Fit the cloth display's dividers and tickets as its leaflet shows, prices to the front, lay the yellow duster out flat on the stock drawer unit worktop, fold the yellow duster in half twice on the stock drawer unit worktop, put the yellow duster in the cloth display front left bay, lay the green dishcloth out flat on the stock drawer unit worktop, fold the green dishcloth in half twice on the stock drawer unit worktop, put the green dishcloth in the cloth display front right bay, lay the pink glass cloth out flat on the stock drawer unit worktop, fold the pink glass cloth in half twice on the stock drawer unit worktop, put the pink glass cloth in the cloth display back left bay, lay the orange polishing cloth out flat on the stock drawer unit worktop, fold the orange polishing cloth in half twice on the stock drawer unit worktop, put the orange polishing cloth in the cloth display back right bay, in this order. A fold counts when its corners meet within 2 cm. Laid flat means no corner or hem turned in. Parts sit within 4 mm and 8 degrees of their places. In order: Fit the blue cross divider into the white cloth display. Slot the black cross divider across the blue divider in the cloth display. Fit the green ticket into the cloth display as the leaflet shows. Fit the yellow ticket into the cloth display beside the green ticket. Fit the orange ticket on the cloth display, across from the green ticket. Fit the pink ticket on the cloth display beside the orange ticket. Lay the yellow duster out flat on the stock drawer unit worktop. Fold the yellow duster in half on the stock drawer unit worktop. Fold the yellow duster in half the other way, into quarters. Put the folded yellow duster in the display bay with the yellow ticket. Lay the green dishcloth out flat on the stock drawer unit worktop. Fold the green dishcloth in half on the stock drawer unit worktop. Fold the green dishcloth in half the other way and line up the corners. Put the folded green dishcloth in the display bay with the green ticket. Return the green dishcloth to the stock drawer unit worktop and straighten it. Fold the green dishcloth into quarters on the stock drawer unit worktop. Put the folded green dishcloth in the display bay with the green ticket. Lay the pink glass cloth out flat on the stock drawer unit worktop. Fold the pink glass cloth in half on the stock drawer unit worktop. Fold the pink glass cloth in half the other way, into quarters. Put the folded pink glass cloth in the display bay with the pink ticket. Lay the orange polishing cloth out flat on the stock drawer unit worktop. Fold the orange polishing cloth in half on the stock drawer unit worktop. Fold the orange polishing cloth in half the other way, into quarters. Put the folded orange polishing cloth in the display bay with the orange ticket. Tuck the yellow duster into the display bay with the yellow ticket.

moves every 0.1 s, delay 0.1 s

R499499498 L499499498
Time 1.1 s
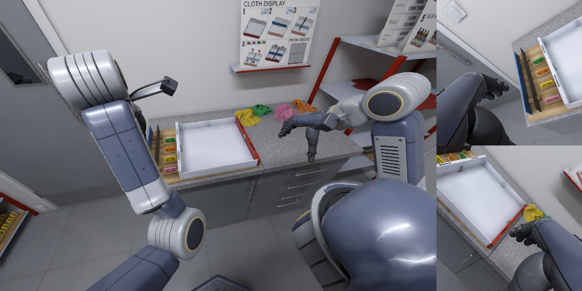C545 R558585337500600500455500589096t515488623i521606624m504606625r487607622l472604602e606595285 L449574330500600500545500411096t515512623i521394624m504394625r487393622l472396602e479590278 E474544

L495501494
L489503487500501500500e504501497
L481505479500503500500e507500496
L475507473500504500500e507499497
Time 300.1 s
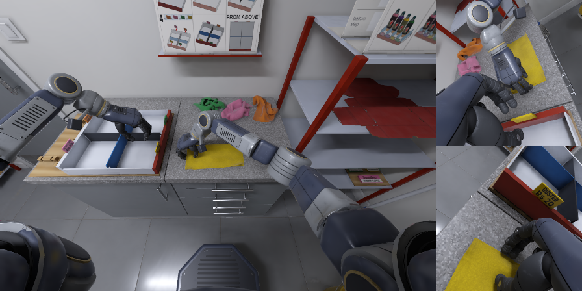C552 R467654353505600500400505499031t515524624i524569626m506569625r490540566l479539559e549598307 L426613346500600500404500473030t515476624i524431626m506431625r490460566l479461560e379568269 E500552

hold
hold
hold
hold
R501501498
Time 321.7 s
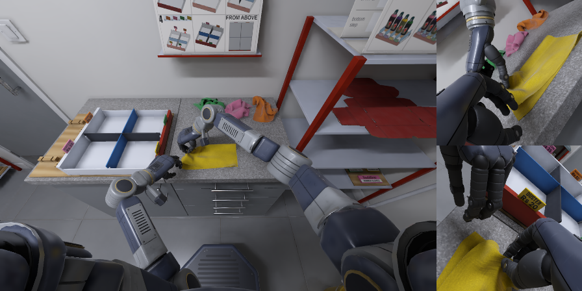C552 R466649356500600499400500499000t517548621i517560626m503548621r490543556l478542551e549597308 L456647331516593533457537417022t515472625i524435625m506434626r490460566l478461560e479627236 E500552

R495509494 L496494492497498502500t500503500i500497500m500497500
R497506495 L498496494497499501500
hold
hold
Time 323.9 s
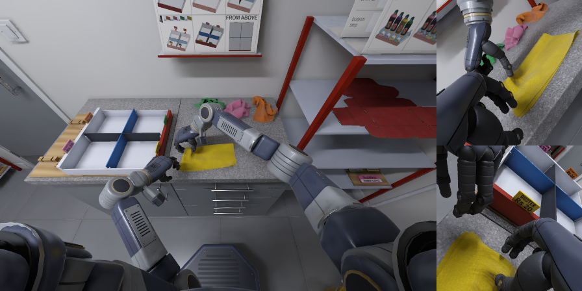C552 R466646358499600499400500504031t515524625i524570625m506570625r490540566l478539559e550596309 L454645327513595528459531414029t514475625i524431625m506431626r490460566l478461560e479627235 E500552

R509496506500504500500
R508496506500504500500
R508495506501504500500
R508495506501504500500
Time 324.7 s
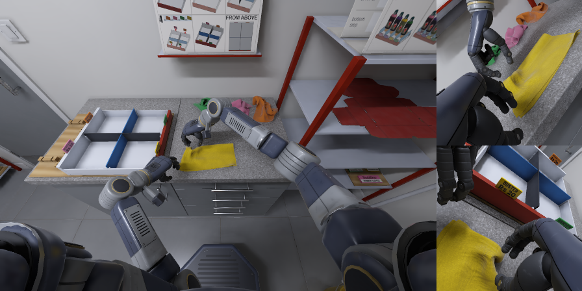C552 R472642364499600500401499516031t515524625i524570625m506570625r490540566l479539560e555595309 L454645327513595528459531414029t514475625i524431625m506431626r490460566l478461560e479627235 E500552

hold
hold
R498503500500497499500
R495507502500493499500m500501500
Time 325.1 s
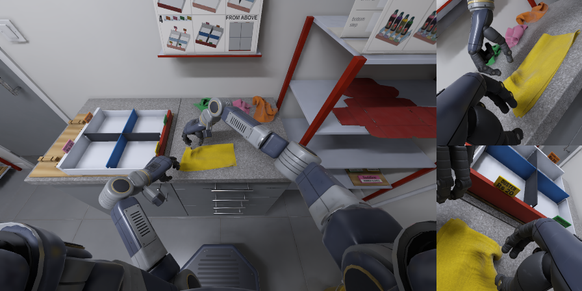C552 R473642364499600500401499516031t515524625i524570625m506570625r490540566l479539560e554595310 L454645327513595528459531414029t514475625i524431625m506431626r490460566l478461560e479627235 E500552

R492511504500490500500
R491514504500488501500t500499500i500501500
R492516503500489500500
R494516502501491500500
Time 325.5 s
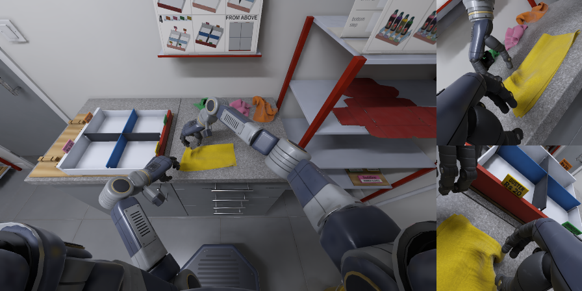C552 R469648366500600499400500500032t515524625i524570625m506570625r490540566l479539560e543591310 L454645327513595528459531414029t514475625i524431625m506431626r490460566l478461560e479627235 E500552

R497513500
R499509499
R501504499500500500500
hold
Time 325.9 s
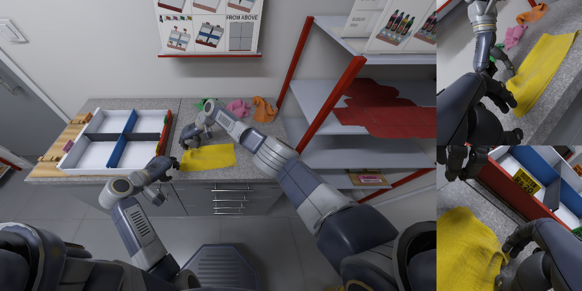C552 R468654367500600500400500494033t515523625i524570625m506570625r490540566l479539560e538590310 L454645327513595528459531414029t514475625i524431625m506431626r490460566l478461560e479627235 E500552

hold
hold
R501501499
R501504499
R500505498
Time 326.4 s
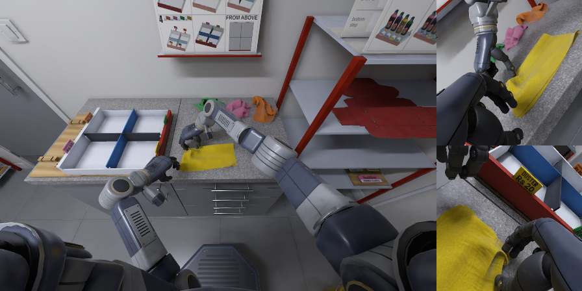C552 R468654367500600499400500494033t515523625i524570625m506570625r490540566l479539560e537590310 L454645327513595528459531414029t514475625i524431625m506431626r490460566l478461560e479627235 E500552

R501504498
R501503498
hold
R500503498t500497500i500504501m500504500
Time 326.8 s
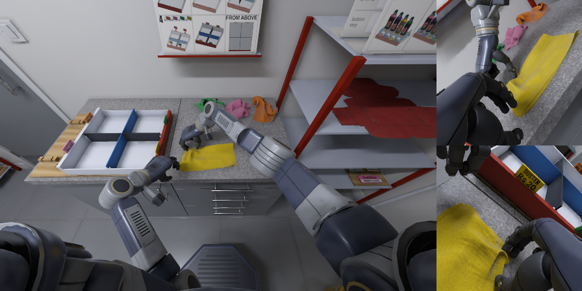C552 R468655367500600500400500494033t515523625i524570625m506570625r490540566l479539560e536590310 L454645328513595528459531414029t514475625i524431625m506431626r490460566l478461560e479627236 E500552

R499503498
R498503498t501494500i500508501m500507500
R498503498t501494499i500509500m500506500
R497502498t500491500i500512500m500508500
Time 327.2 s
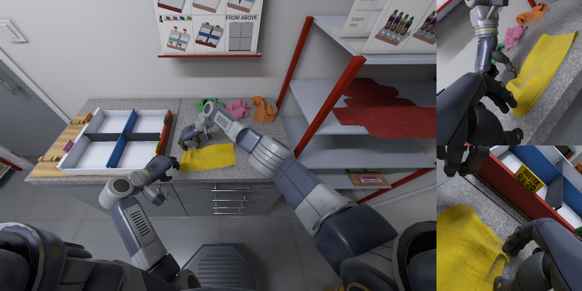C552 R467655367500600500400500494038t515520624i523572625m506574625r490540566l479539560e535589310 L454645328513595528459531414029t514475625i524431625m506431626r490460566l478461560e479627236 E500552

R497502498i500510500m500507500
R497502498t500491500i500511500m500508500
R497502498i501509500
Rt500495500
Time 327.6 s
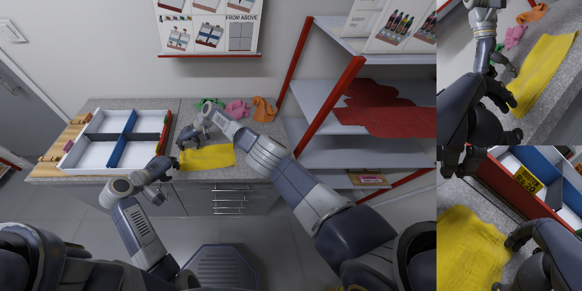C552 R465655367499600500400499494060t515510624i523584625m506585625r490540566l479539560e532588310 L454645328513595528459531414029t514475625i524431625m506431626r490460566l478461560e479627236 E500552

R500502498t500501500i500503500m500502500
Rt500512500i500495500m500495500r500500499l500500499
Rt501524498i499489500m500489499r500500497l500500497
Rt502534493i499483498m499484497
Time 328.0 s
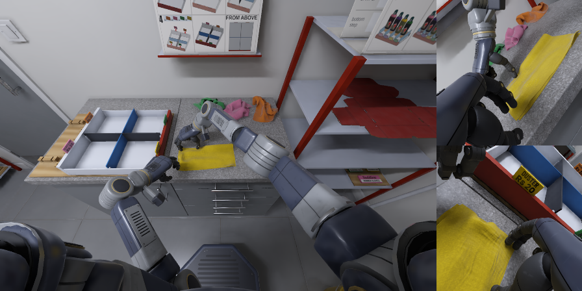C552 R465655367499600500400499494056t515513624i523584625m507584625r490540566l479539559e531588310 L454645328513595528459531414029t514475625i524431625m506431626r490460566l478461560e479627236 E500552

Rt502525494i499485499m499487498r500500497l501500497
Rt501510498i500490499m500492499r500500497l501500498
Rt499497502m500496501l501500498
Rt499493503r500500497l500500498
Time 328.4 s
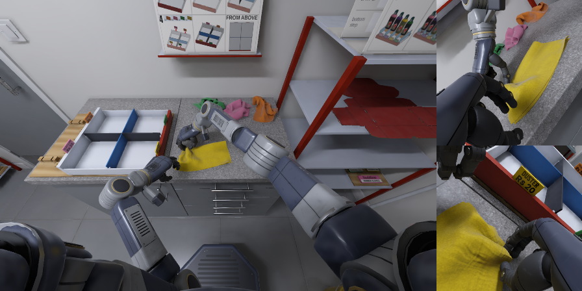C552 R465655367499600499400499494013t517540620i523568624m506569623r490540562l479540556e532588309 L454645328513595528459531414029t514475625i524431625m506431626r490460566l478461560e479627235 E500552

Rt499493503i500499501l500500498
Rt499495502m500500501r500501497l500500498
Rt499496502i501500501r500501499l500501499
Rr500502500l500501500
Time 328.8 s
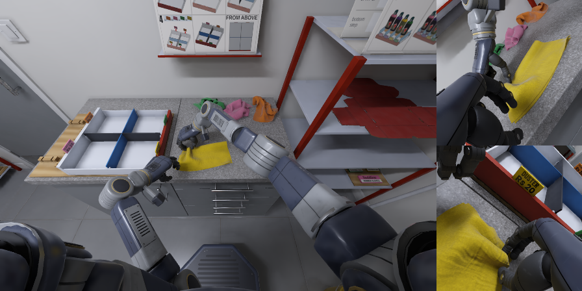C552 R465655367499600500400499494020t515533623i523567625m506568624r490540559l479540553e532588309 L454645328513595528459531414029t514475625i524431625m506431626r490460566l478461560e479627235 E500552

Rr500501501l500500501
Rt500499500r500500502l500500502
Rr500500503l500499503
Rt500498500
Rm500500501r500500503l500500502
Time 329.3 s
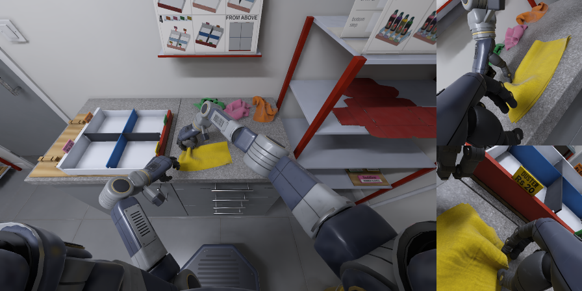C552 R465655367499600500400499494021t515531624i524567625m506568624r490541561l479540555e532588309 L454645328513595528459531414029t514475625i524431625m506431626r490460566l478461560e479627235 E500552

hold
Rl500500502
hold
R502501498t500499501m500501500r500500501
R502494497500501499500t500496501i500503501m500503500 L500499500
R504487497500502499500t500495500i500502500m500502500r500500502l501500501 L501498500t501499500i500501500m500502500
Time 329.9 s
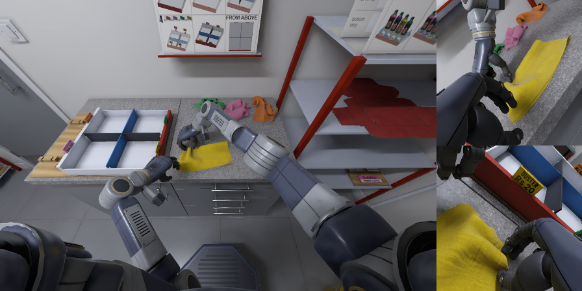C552 R465654367500600499400500495025t515529624i524568625m506569625r490541564l478540558e533588310 L454645328513595528459531414029t514475625i524431625m506431626r490460566l478461560e479627235 E500552

R509482498500503500500t500495500i500502500 L502498501
R515481499500504500500r500499501 L502497503501498500500t500498500m500501500
R523487499500505499500 L502497504501497500500t500493499i499503500m500503499r500500499l501500499
R529492500500506500500t500499500 L503497505501496500500t500497500i500503500m500503500r499500500l501500500
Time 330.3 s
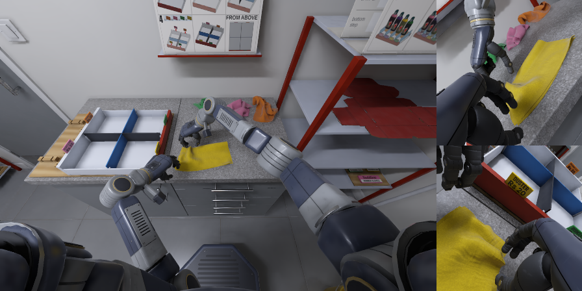C552 R469648367500600500400500499031t515524624i524570625m506570625r490540566l479540559e542591310 L454644329513595529461531413027t515474625i524432625m506432626r490460566l478461560e478628235 E500552

R531496500500506500500 L503499507501496500500t501491498i499505499m500505499r500500499l500500499
R529497500500505500500 L504499510501496500500t500499500i500503500m500503500r500500501l500500501
R525499500500504500500e521504497 L504501518501495500500t500494499i500503499m500503499r500500499l500500499e495502505
R521501501500503500500 L504502526501494500500t501488496i499507498m500506497r500500497l500499498e488505509
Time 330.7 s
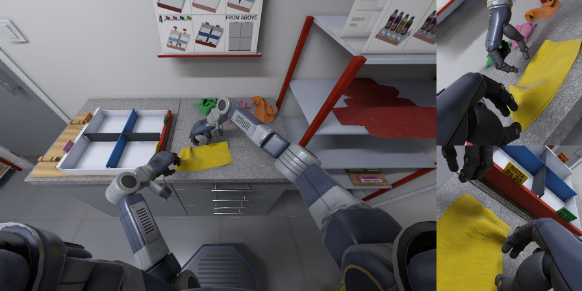C552 R483647368500600500400500509032t515524624i524570625m506570625r490540566l479540559e557596309 L456644335511595530467532411015t515467624i523437625m506437625r490460566l479461559e478628236 E500552

R519502502500503500500 L503502530501493500500t500499500i500501500m500501500r500500501l501500500e475510508
R519503502 L503502530501493500500t501493498i500504499m500504499r500500499l500500499e460513506
R518502501500502500500 L503502528501494500500t499506503i501499502m500500502r500500502l500500502e464511509
R517502501500503500500 L503504524501495500500t500498500i500501500m500501500r499500500l500500501e502500517
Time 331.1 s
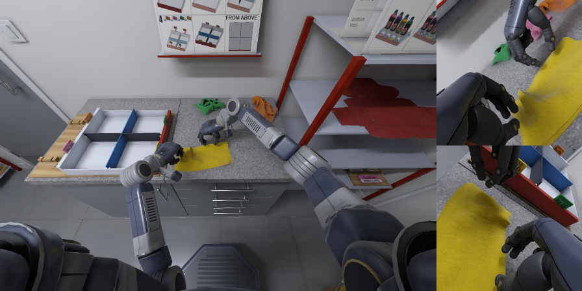C552 R491648369500600500401500512032t515524624i524570625m506570625r490540566l479540559e562598307 L457645347508595531475532409004t516460622i523441624m506441624r490460565l479461558e468631238 E500552

R519502501 L502503515501496499500t499505502i500498501m500499501r500500502e523494516
R520502501500502500500 L503499506t500498500i500502500m500501500r500500501e515496508
R513502500500502500500 Lt501486495i499508498m500507498r500500498l500500498
Lt500501500i500501500m500500501r500500501l501500500
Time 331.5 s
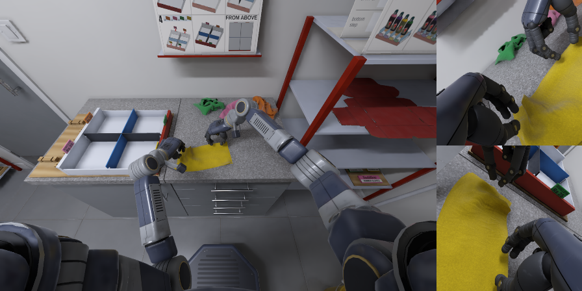C552 R498649370500600500401500516032t515524624i524570625m506570625r490540566l479540559e567600305 L458646352507594532479533408001t516459623i523443625m506443624r490460566l479461559e470631244 E500552

Lt501491497i499504498m500504498r500500499l500500499
Lt499508503i501498501m500498502r500500501l500500501
L500500499t500499500i500501500m500502500
R501499499 Lt501492497i499505499m500505498r500500498l500500498
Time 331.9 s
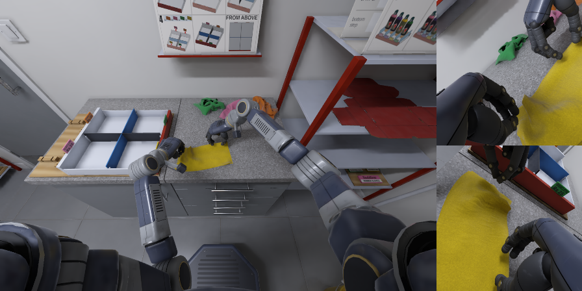C552 R499649370500600500401500516032t515524624i524570625m506570625r490540566l479540559e568600305 L458646352507594533479533408000t515459623i523444625m506444625r490460566l478461559e470631244 E500552

Lt500504502i500499501m500499501r500500501l501500501
R501498499 Lt499507502r500500501
hold
hold
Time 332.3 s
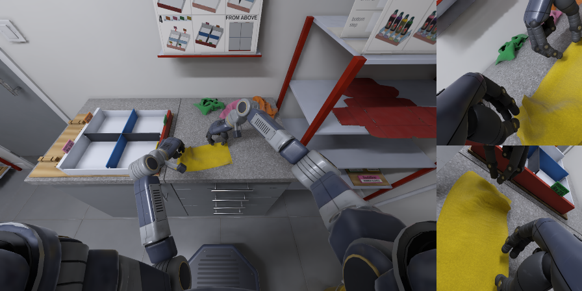C552 R499649370500600500401500516032t515524624i524570625m506570625r490540566l479540559e568600305 L458646353507594533479533408003t515462624i523443625m506444625r490460566l479461560e470631244 E500552

Lm500499500
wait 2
Le511496504
Le515495505
hold
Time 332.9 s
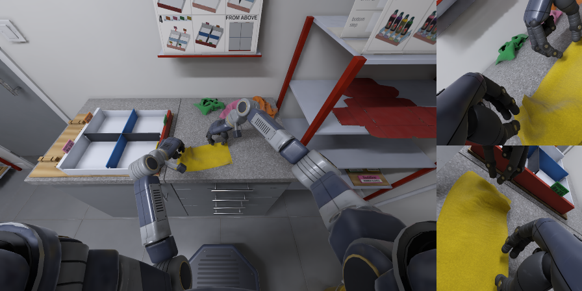C552 R499649370500600500401500516032t515524624i524570625m506570625r490540566l479540559e568600305 L458646353507594533479533408006t515463624i523443626m506443626r490460566l479461560e474630245 E500552

hold
hold
hold
Le493502499
Le488504497
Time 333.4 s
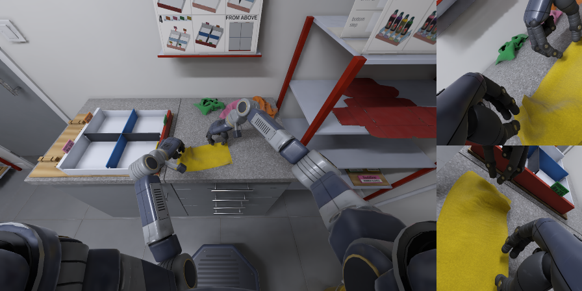C552 R499649370500600500401500516032t515524624i524570625m506570625r490540566l479540559e568600305 L458646353507594533479533408006t515463624i523443626m506442626r490460566l479461560e473630244 E500552

hold
hold
hold
L501500499500501500500m500501500
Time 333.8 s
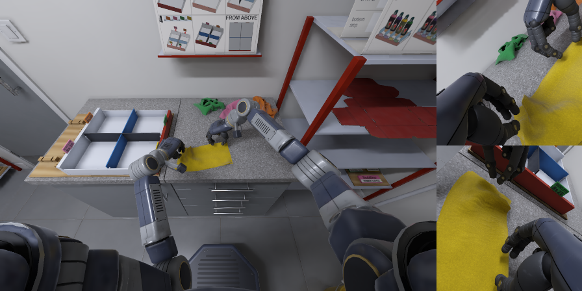C552 R499649370500600500401500516032t515524624i524570625m506570625r490540566l479540559e568600305 L458646353507594533479533408006t515463624i523443626m506442626r490460566l479461560e471631244 E500552

hold
hold
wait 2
L500500498
L499501497e494502496
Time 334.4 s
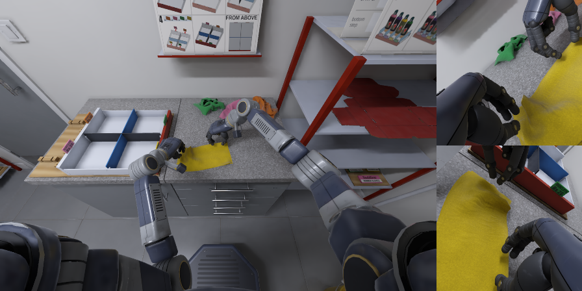C552 R499649370500600500401500516032t515524624i524570625m506570625r490540566l479540559e568600305 L458646352508594532478533408005t515463624i523443626m506443626r490460566l479461560e470631244 E500552

L498502496500499501500e485504493
L497502496500498501500e478506491
L497502496501498500500e472506491
L496501496e466505491
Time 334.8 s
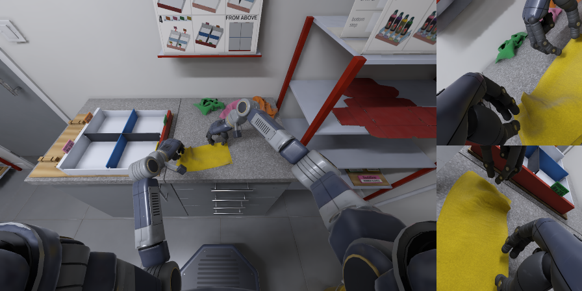C552 R499649370500600500401500516032t515524624i524570625m506570625r490540566l479540559e568600305 L457647352506594533480533408005t515463624i523443626m506443626r490460566l479461560e461633240 E500552

L496499497501499499500e461503492
L498497498502499499500e456501493
L499496499503499499500e453499495
L501493500504500499500e451495499
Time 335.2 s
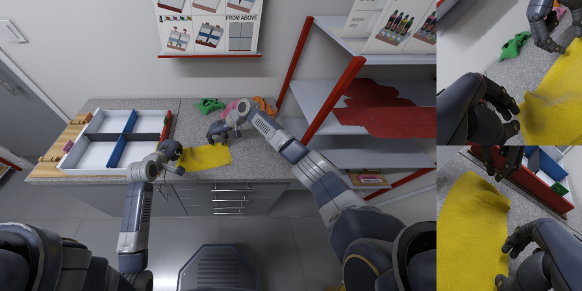C552 R499649370500600500401500516032t515524624i524570625m506570625r490540566l479540559e568600305 L456646351506593535481536409005t515463624i523443626m506443626r490460566l479461560e442634237 E500552

L501491501504501498500e450491503
L504488502504502497500e451488508
L506487502503503497500e453485511
L508487502503504497500e457483513
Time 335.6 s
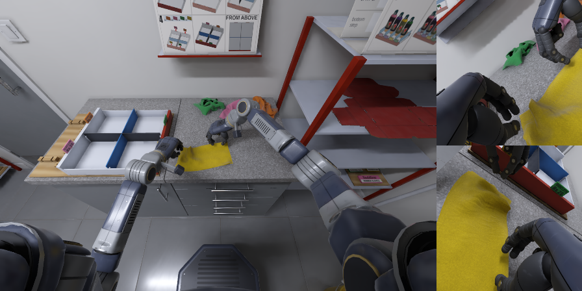C552 R499649370500600500401500516032t515524624i524570625m506570625r490540566l479540559e568600305 L457641353511591540480541411005t515463624i523443626m506443626r490460566l479461560e420629239 E500552

L509488502503504496500e463482514
L509488502503503496500e469483514
L508489501502503497500e475484514
L508491500502503498500e481487512
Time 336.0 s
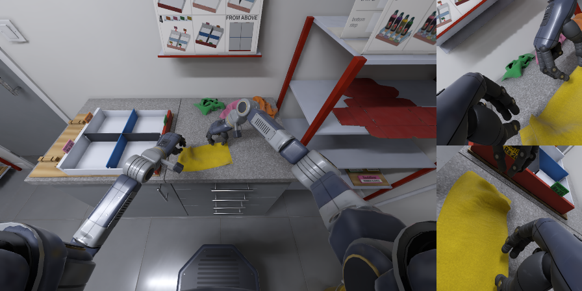C552 R499649370500600500401500516032t515524624i524570625m506570625r490540566l479540559e568600305 L461636354517589543478546414005t515463624i523443626m506443626r490460566l479461560e406621245 E500552

L506493500501502498500e487490509
L503496499e492494506
L502498499
hold
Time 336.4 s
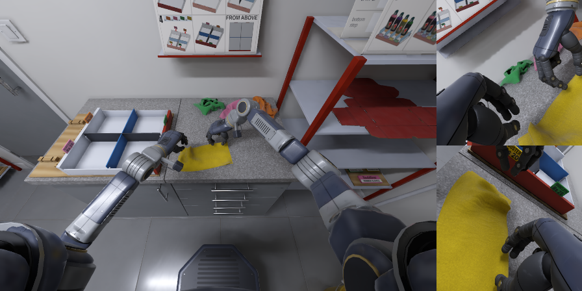C552 R499649370500600500401500516032t515524624i524570625m506570625r490540566l479540559e568600305 L463635354520588543477547414005t515463624i523443626m506443626r490460566l479461560e403618247 E500552

hold
hold
R501500499500499500500 L499504502499499501500
R501501499500498500500 L498509507498498503500
R500502500500497500500 L497514511496496504500
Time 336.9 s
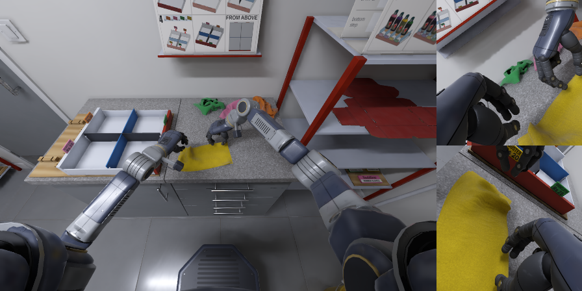C552 R499649370501600500401501515032t515524624i524570625m506570625r490540566l479540559e568599305 L463636356518589542478545414005t515463624i523443626m506443626r490460566l479461560e404619249 E500552

R500502500500496500500 L495517514495494504500
R501502500500496500500 L495519516495494505500
R501502500500496500500 L495519515495494505500
R501503500500496501500 L495520513497496503500
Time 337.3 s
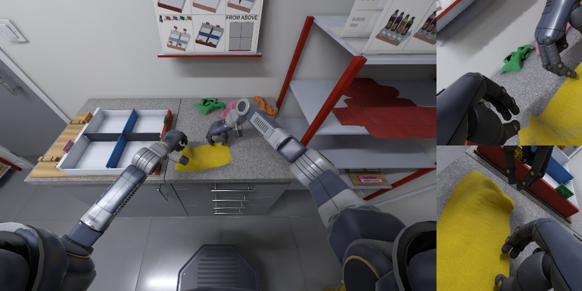C552 R499650370501600500400501509032t515524624i524570625m506570625r490540566l479540559e566598306 L460644362509593536482537409005t515463624i523443626m506443626r490460566l479461560e408621256 E500552

R500504499501496501500 L496520511499498502500
R500504499501496500500 L497516507
R501504499500497499500 L499511504
L499505502
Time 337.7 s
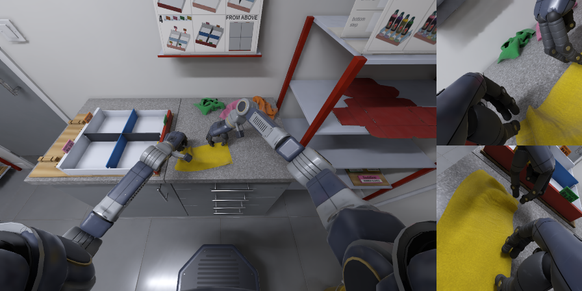C552 R499652371500600500400500503032t515524624i524570625m506570625r490540566l479540559e564598307 L458652366506594534484534408005t515463624i523443626m506443626r490460566l479461560e410622258 E500552

L500501500500500500500
hold
hold
hold
L500503498
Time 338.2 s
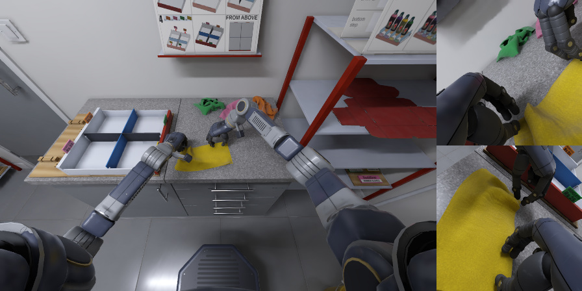C552 R499653371501600500400501503032t515524624i524570625m506570625r490540566l479540559e564598307 L458653367506594534484535408005t515463624i523443626m506443626r490460566l479461560e410622258 E500552

L500506499
L501506499
L501505499
hold
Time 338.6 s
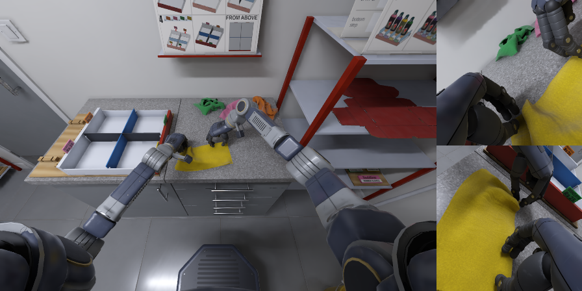C552 R499653371501600500400501503032t515524624i524570625m506570625r490540566l479540559e564598307 L458655367506594534484535408002t515461623i523443626m506443626r490460566l479461560e411622258 E500552

L500503499t501503502
Lt501504502
Lt501505502
Lt501507502
hold
R500500499 Lt500508502
R500503498 Lt500508502
R500506498 Lt500509502
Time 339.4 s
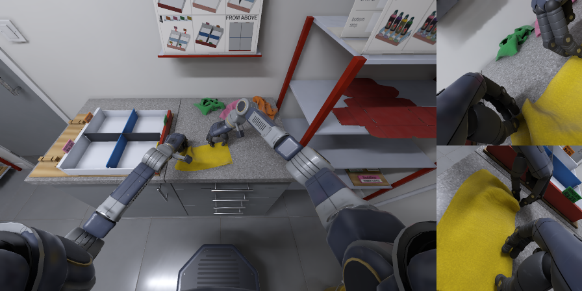C552 R499653371501600500400501503032t515524624i524570625m506570625r490540566l479540559e563598307 L458655367506594534484535408002t515460624i523443626m506443626r490460566l479461560e411622258 E500552

R501505498 Lt500510502
hold
R501501499
Lt500510503
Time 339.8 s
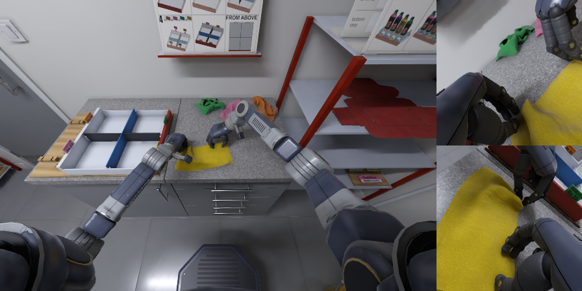C552 R499655370501600500400501503032t515524624i524570625m506570625r490540566l479540559e563599306 L458655367506594535484535408003t515461624i523443626m506443626r490460566l479461560e411622258 E500552

R503501497500501500500 Lt501511503
R506501495500502500500
R508501494500503500500 Lt501512502
R510501494500504500500 Lt500512502
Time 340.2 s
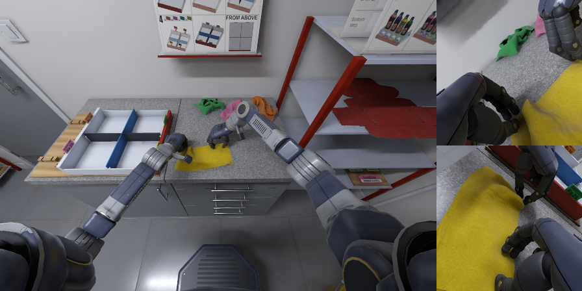C552 R501655370501600500400501504031t515524624i524570625m506570625r490540566l479540559e565600305 L458654367506594535484535408003t515461624i523443626m506443626r490460566l479461560e411622258 E500552

R511501493500505500500 Lt500512502
R511501492500505500500 L501503499
R511501492500504500500t501498501 Lt500512503
R511501492500504500500 L500504498
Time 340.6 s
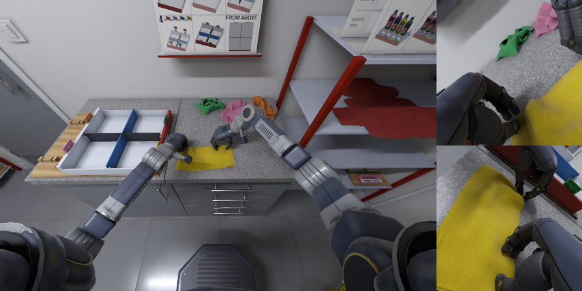C552 R505655367500600500401500512031t515524624i524570625m506570625r490540566l479540559e572604301 L458654367506594535484535408005t515463624i523443626m506443626r490460566l479461560e411622258 E500552

R511501492500504500500 L500504498t500511502
R510502493499504500500
R509501494499504500500
R507501495500503500500
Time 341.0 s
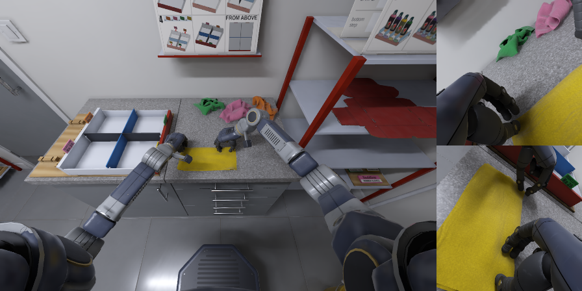C552 R509655364500600500402500518031t515524625i524570625m506570625r490540566l479540559e576607297 L458654367506594535484535408006t515464624i523443626m506443626r490460566l479461560e411622258 E500552

R504501497 L500503499
R502501498t500496500
hold
Rm501500500 L500504498t499509502
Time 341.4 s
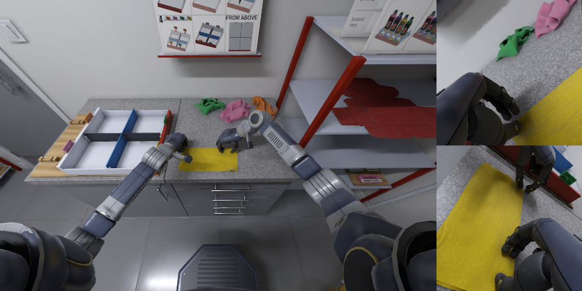C552 R511655363500600500402500519030t515525624i524570625m506570625r490540566l479540559e577608296 L458654367506594534484535408007t516465624i523443626m506443626r490460566l479461560e411622258 E500552

R501500499500501500500t500496500 L500503498t498509502m500499500
R502496499500502500500 L500497498498501500500
R502491498499504500500t501497500 L500490499497502501500t498511502i500498500m500497500
R503487498499508500500t500500501 L501483501496504501500
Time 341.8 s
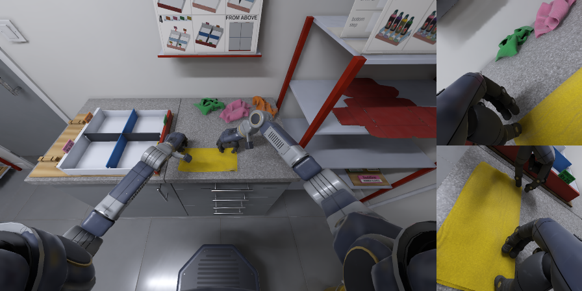C552 R511654363500600500402500522034t515521624i524570625m507570625r490540566l479540559e577608295 L458653367506594533483533407012t515470626i523443626m506443626r490460566l479461560e410621258 E500552

R505485497500511500500t500502500 L504480502496507501500t500500499i500497500m500497500
R507489494500513500500 L507483504495510502500t501496498i500496500m500497500
R508493493500514500500 L509487506495512502500t501495498
R509495494499515499500 L509488508495513502500t500499499i500495500m500495500
